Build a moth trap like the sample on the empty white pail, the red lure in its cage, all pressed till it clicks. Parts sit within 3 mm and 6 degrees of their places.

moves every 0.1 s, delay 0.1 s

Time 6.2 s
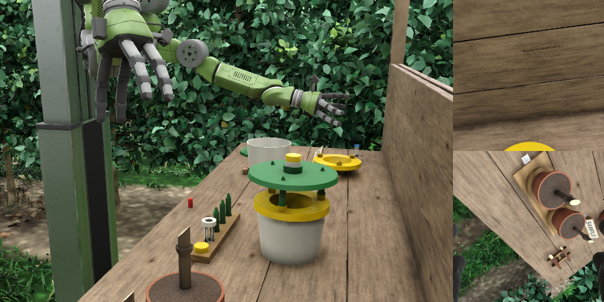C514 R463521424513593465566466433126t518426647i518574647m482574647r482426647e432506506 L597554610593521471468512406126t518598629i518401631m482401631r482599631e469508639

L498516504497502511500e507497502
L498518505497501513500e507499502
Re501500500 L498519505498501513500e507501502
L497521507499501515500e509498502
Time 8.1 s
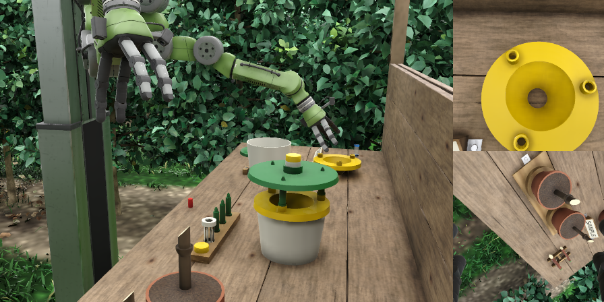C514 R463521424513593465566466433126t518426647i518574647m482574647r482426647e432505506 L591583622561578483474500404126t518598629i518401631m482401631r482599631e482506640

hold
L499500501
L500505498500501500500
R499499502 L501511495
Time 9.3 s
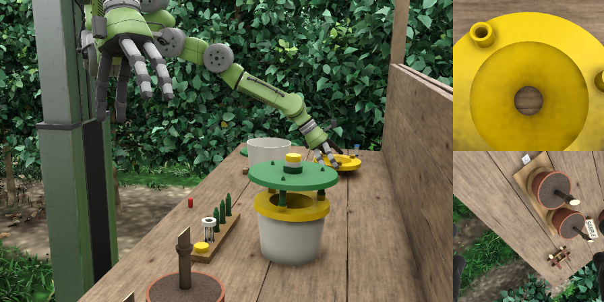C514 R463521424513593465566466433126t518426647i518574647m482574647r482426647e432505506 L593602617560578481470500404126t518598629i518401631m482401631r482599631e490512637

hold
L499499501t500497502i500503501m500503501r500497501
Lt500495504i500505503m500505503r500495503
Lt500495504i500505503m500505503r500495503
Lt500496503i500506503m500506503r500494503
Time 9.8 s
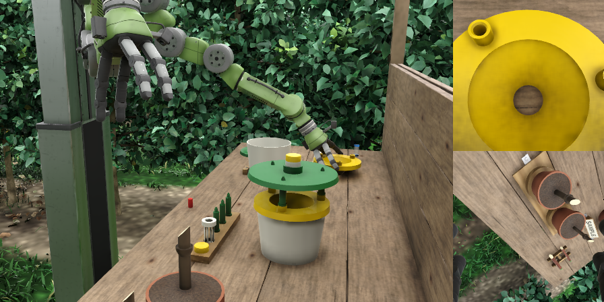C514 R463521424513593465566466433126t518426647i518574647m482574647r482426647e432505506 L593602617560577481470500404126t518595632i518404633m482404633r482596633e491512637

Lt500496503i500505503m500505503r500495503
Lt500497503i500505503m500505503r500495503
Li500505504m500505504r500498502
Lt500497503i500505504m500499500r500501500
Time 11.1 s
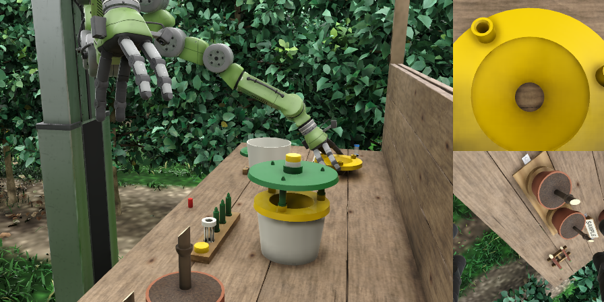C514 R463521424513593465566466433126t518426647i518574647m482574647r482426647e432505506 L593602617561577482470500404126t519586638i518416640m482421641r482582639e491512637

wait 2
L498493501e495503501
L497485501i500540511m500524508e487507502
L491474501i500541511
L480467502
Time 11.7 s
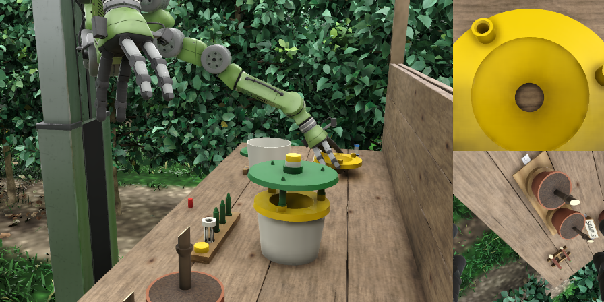C514 R463521424513593465566466433126t518426647i518574647m482574647r482426647e432505506 L593599617560578481470500404126t519587638i518416640m482421641r482582639e487513638

L469457503500499500500
L461451503t500475509m500523507e448505506
L454453502
R499499501 L449460501
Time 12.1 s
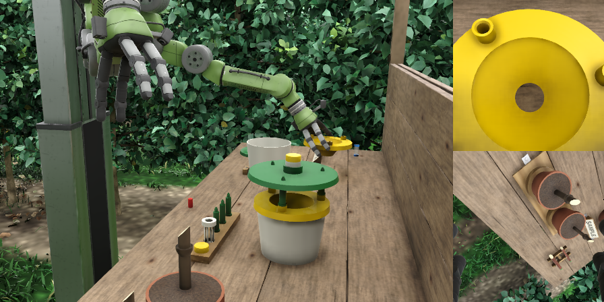C514 R463521424513593465566466433126t518426647i518574647m482574647r482426647e431505506 L581582618561577482471500404126t519587638i518416640m482421641r482582639e469514640

L445467499500500499500i500542510m500521507e443499507
L441475497500501499500
L437483496499502500500
L434490496499502500500
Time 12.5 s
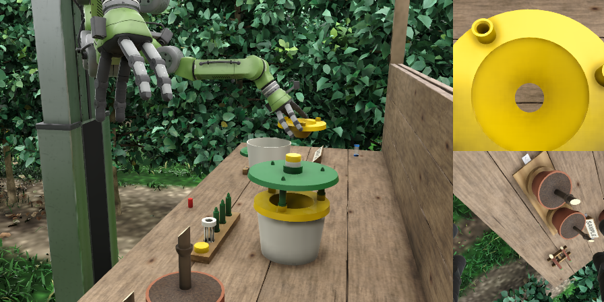C514 R463521424513593465566466433126t518426647i518574647m482574647r482426647e432505506 L554567616562577482471501404126t519587638i518416640m482421641r482582639e437513644

L433497499500502500500
L435501502t499474509m500520507
L444506504500501500500
L454509505
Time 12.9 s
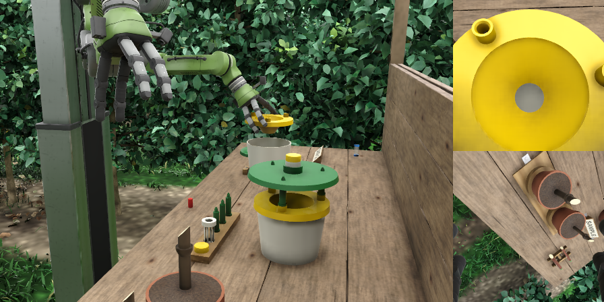C514 R462521424513593465566466433126t518426647i518574647m482574647r482426647e432505506 L529565615561577481469501405126t518586638i518416640m482421641r482582639e417513649

L467509505499501500500
L479507504t500474509i500543510m500519507
L490504502
L496502501
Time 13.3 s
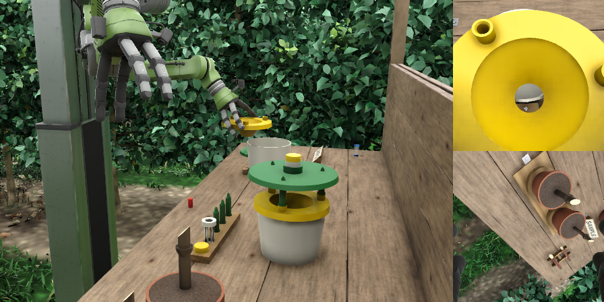C514 R463521424513593465566466433126t518426647i518574647m482574647r482426647e432505506 L514568617562576480468500405126t518586638i518416640m482421640r482582639e403519655

L499500501
hold
L501500501t501473510i500544511m500518507r500476509
Re500499500 L504501500500497500500e506507501
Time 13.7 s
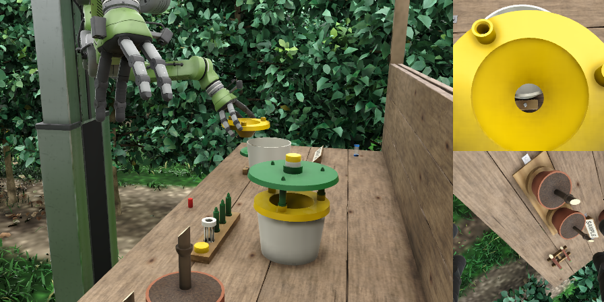C514 R463521424513593465566466433126t518426647i518574647m482574647r482426647e432505506 L514569617561576479468500405126t518586638i518416640m482421640r482582639e402520655

Re500498500 L509501499500493500500e513511501
L517502496500489501500
L524503494500485501500
L528504494500482499500t500473509i500546511m500518507
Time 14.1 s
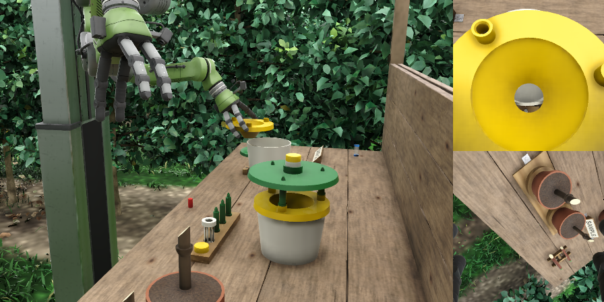C514 R462521424513593465566466433126t518426647i518574647m482574647r482426647e432505506 L519570616563577487480500402126t519586639i518416640m482420640r482581639e411524654

L528505493500481498500
L524509494500483498500
L519513495500487498500
L510516498500493499500
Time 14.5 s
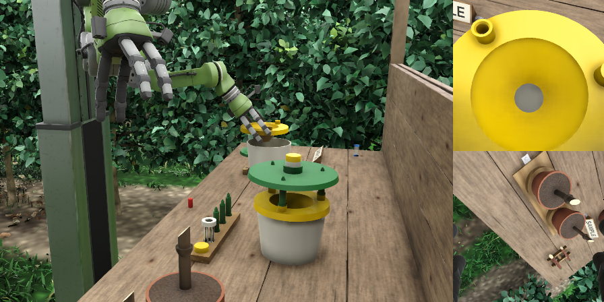C514 R463521424513593465566466433126t518426647i518574647m482574647r482426647e432505506 L530573613565576503504501400126t518586639i518416640m482420640r482581639e422527651

L503517500t500472509i500547510m500517506
L499515501
L498512502
L499510501
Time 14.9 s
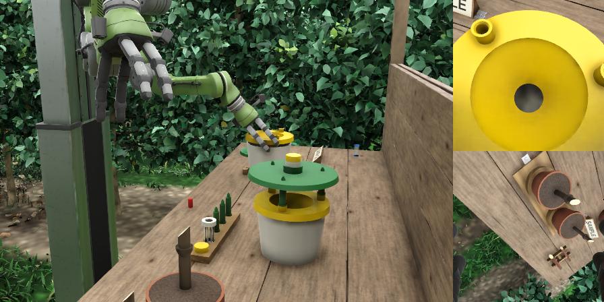C514 R463521424513593465566466433126t518426647i518574647m482574647r482426647e432505506 L533580613566575507510501400126t518586639i518416640m482420640r482581639e426530649

L499510501
L499509501
L499508501i500549511r500478508
L498509502
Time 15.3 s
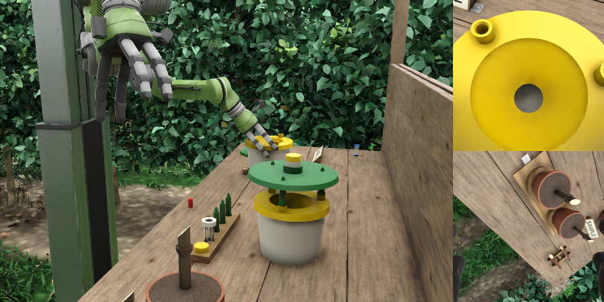C514 R463521424513593465566466433126t518426647i518574647m482574647r482426647e432505506 L533584613566575507510501400126t518585639i518416640m482420640r482581639e426531649

L498513502500499500500
L498516502
L498519502t500477508i500540511m500535510r500471509
L498522502500500501500
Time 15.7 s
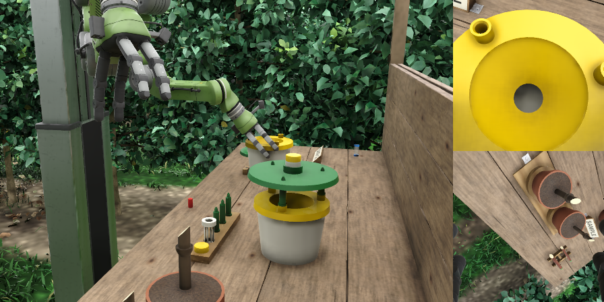C514 R462521424513593465566465433126t518426647i518574647m482574647r482426647e432505506 L533584612567574507510500401126t519585639i518415639m482420640r482581640e426531648

L498525503
L498525503
hold
hold
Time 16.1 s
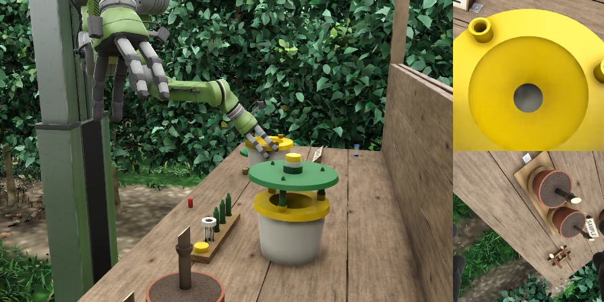C514 R461521424514593465566465433126t518426647i518574647m482574647r482426647e432505506 L533585612567574507510501400126t520585639i518414639m482421640r482579640e427531648

L499518503
L499512502
L500506501
L500501501t499483506i500530510m500524508r500480507
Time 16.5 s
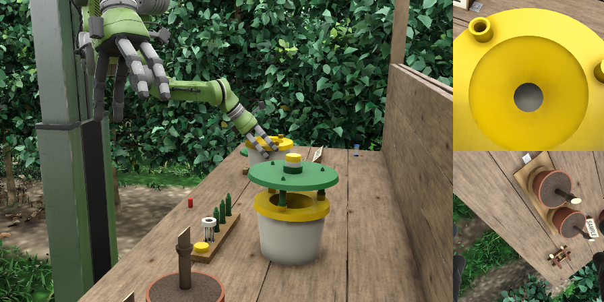C514 R462521424513593465566465433126t518426647i518574647m482574647r482426647e432505506 L533585612566575507510501400126t520585639i518414639m482421640r482579640e427531648

L500500501t500494503i500510505m500508504r500494503
Lt500501500i500499500m500499500r500501500
Lt500501499i500498499m500499500
Lt500501499i500498499m500499501r500500501
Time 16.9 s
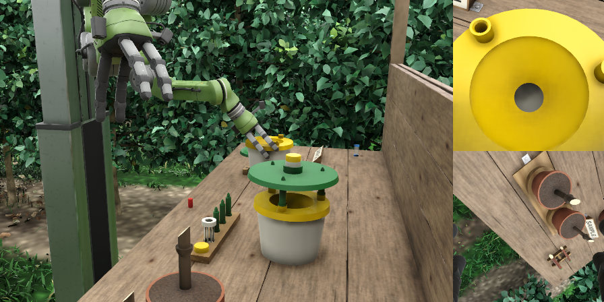C514 R463521424513593465566466433126t518426647i518574647m482574647r482426647e432505506 L533585612566575508510501401126t520587638i518413638m482419640r482581639e426531648

Lt500501498i500499498m500500501r500500501
Lt500505496i500495496m500498502r500502502
Lt499511491i500486491m500493498r500508498
Lt499513490m500483489r500517490
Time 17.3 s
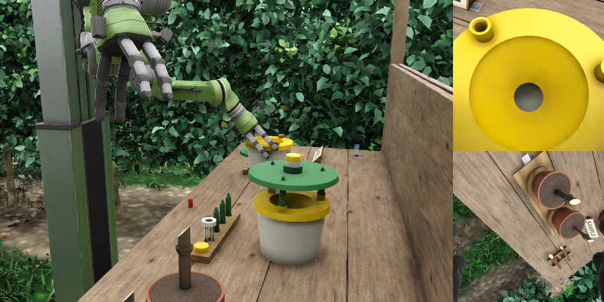C514 R463521424513593465566466433126t518426647i518574647m482574647r482426647e432505506 L533585612566575507510501401126t520592633i518406634m482412638r482588638e426531648

Lt499509493m500485489r500516489
Lt499502498i500498498m500490492r500511491
L500500501t499498501m500499499r500501499
Lt499497503i500501501m500501501r500496502
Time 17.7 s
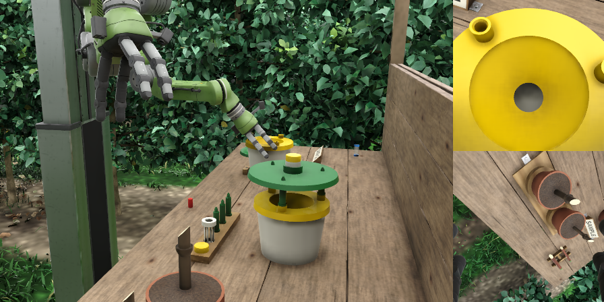C514 R463521424513593465566466433126t518426647i518574647m482574647r482426647e432505506 L533585612566575507510500401126t519600628i518398629m482401631r482601629e426531648

Lt500497503i500501501m500501501r500497502
L499498501i500503502
L499493501
L499485501t500498502i500502501m500502501r500497502
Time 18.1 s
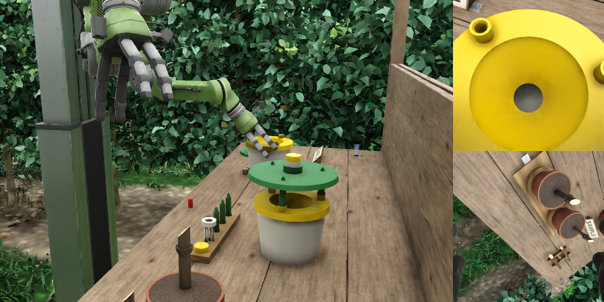C514 R463521424513593465566466433126t518426647i518574647m482574647r482426647e432505506 L533584612566575507510500401126t518597630i518401631m482402632r482597632e426531648

L499475501t500492507i500506504m500508505r500491506
L499470500t500489509i500511507m500512507r500488508
L497472494500502500500t500488509i500512508m500511507r500489507
L494478487500506501500t500488508i500510506m500509506r500490506
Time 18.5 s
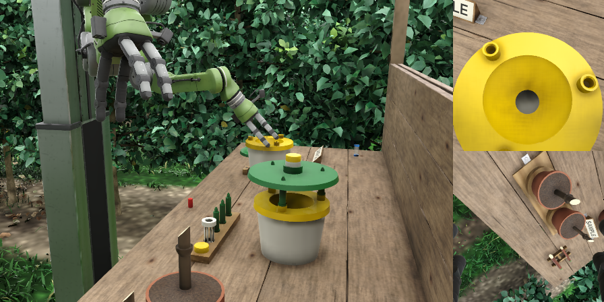C514 R463521424513593465566466433126t518426647i518574647m482574647r482426647e432505506 L533574612566575507510500400126t519588638i518409636m482410637r482589638e426529649

L489484475500511501500t500489507i500510506m500511507r500488507
L486486462500516501500t500491505i500513507m500512507r500488506
L482488453501520502500t500492503i500511507m500512506r500489505
L480489447500522502500t500493501i500510504m500511503r500490502
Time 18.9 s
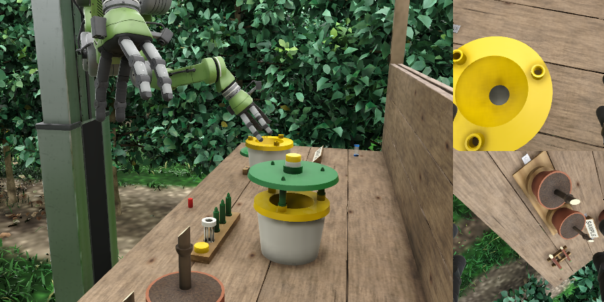C514 R463521424513593465566466433126t518426647i518574647m482574647r482426647e432505506 L528567598565576495491501400126t519575646i518421643m482423644r482576645e427527649

L479493444500522502500t500495500i500510502m500510501r500489501
L479497443500522502500t500497500i500511500m500512500r500487500
L480502444500522502500t500497500i500512500m500512500r500488500
L480507444499522501500t500494500i500512500m500512500r500488500
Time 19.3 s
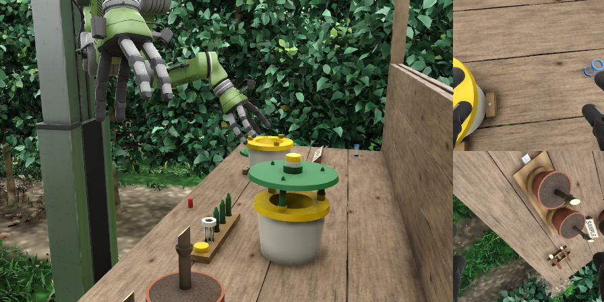C514 R463521424513593465566466433126t518426647i518574647m482574647r482426647e432505506 L519565573558578476459502409118t519569647i518434647m482437647r482562647e431526646

L479511444499521501500t500490500i500512500m500512500r500488500
L479514444499520501500t500490500i500512500m500512500r500488500
L480516445499520501500t500491500i500512500m500512500r500488500
L481517445499519501500t500491500i500512500m500512500r500488500
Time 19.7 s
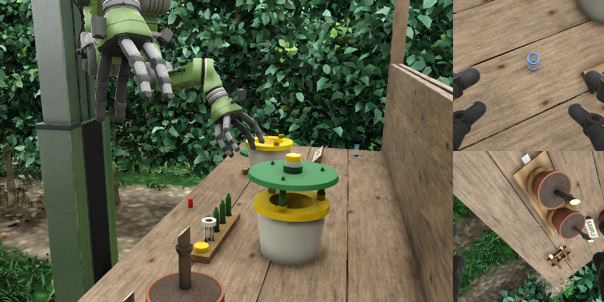C514 R463521424513593465566466433126t518426647i518574647m482574647r482426647e432505506 L510571545546578458431501427090t519557647i518450646m482453647r482546646e439528635

L481518446499518500500t500491500i500512500m500512500r500488500
L481517448499517500500t500491500i500512500m500512500r500488500
L483515455499514501500t500490500i500512500m500512500r500488500
L486512464498511501500t500490500i500512500m500512500r500488500
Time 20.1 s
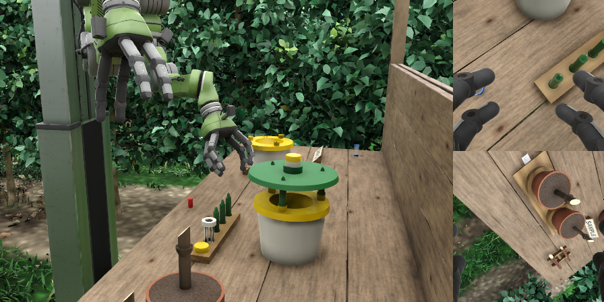C514 R463521424513593465566466433126t518426647i518574647m482574647r482426647e432505506 L503577524536578449417501444069t518547647i518462647m482465647r482534647e443528626

L490509475498508500500t500490500i500512500m500506500r500495500
L494505484499505500500t500488500i500505500m500505500r500495500
L497502493500503500500t500488500i500505500m500504500
Lt500488500
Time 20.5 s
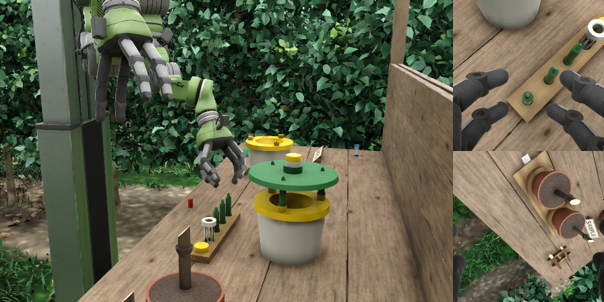C514 R463521424513593465566466433126t518426647i518574647m482574647r482426647e432505506 L499581513530578445412500453042t518532647i518474647m482474647r482525647e446527617

Lt500495499i500511498m500510498r500490498
Lt500498500i500501500m500501500r500499500
L499500501t500496499i500504499m500504499r500496499e501494499
L499504503t500498500i500496501m500496501r500504501
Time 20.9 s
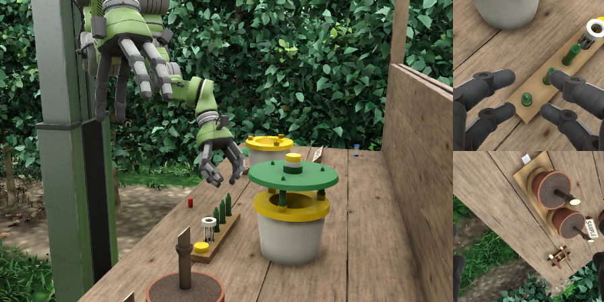C514 R463521424513593465566466433126t518426647i518574647m482574647r482426647e432505506 L499581514529578445412500453031t518526646i518479646m482479646r482521646e446526617

L498509505
L497519508
L497524509
L498526507
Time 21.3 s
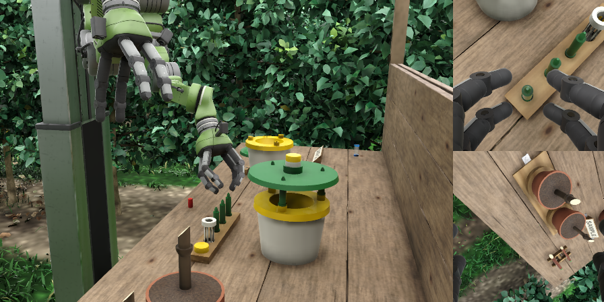C514 R463521424513593465566466433126t518426647i518574647m482574647r482426647e431505507 L499587516529578445412500453031t518524646i518476647m482476647r482523647e446527618

L499524504
L499518501
L499512501
L499505501
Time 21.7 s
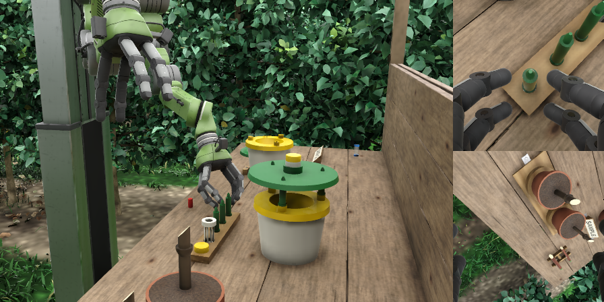C514 R463521424513593465566466433126t518426647i518574647m482574647r482426647e432504506 L499597517529578445412500453032t518524646i518476647m482476647r482523647e446529618

hold
hold
Lt500498500i500503500m500503500r500497500
Lt500496500i500505500m500505500r500495500
Li500505500m500505500r500495500
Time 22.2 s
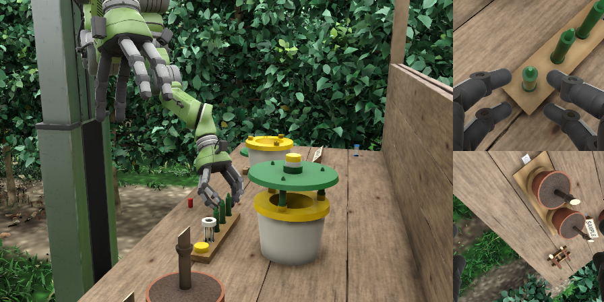C514 R463521424513593465566466433126t518426647i518574647m482574647r482426647e432504506 L499597517529578445412500453028t518522646i518478647m482478647r482522647e446529618

Lt500496500i500505500m500505500r500495500
Lt500496500i500505500m500505500r500495500
Lt500496500i500505500m500505500r500495500
Lt500496500i500505500m500505500r500495500
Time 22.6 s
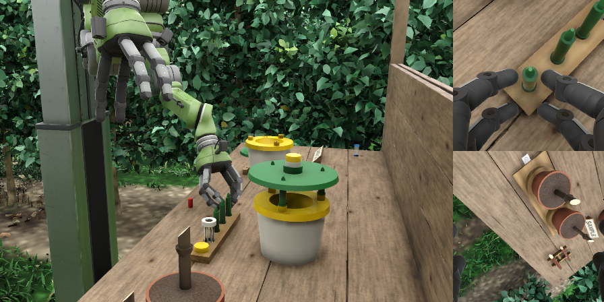C514 R463521424513593465566466433126t518426647i518574647m482574647r482426647e431504506 L499597517529578445412500453019t518518646i518483647m482483647r482517647e446529618

Lt500496500i500505500m500505500r500495500
Lt500496501i500505500m500505500r500495500
Lt500496500i500505500m500505500r500495500
Lt500501500i500500499m500505500r500495500
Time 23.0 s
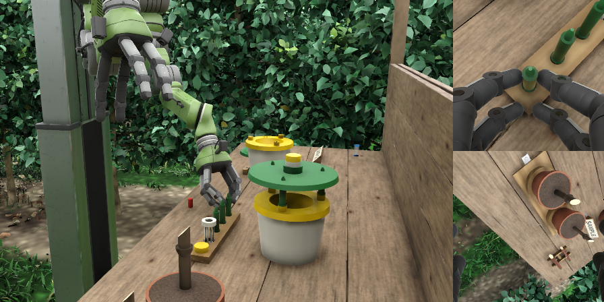C514 R463521424513593465566466433126t518426647i518574647m482574647r482426647e432504506 L499597517529578445412500453011t519514647i518487647m482489647r482511647e446529618

Li500500499m500505500r500495500
Lt500498500i500503499r500497500
Lt500490496i500513495m500510495r500490495
Lt500483493i500523489m500519489r500481489
